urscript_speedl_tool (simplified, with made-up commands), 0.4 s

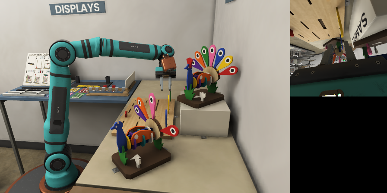R 97 339 1030, -6 71 -71, 100 0 -9, 31. Camera 1351, -1 35 94, 100 4 0

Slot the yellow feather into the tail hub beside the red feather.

speedl(in_tool([0.031, 0.014, 0.098, 0.05, 0.00, 0.06]), a=5)
rq_move(184)
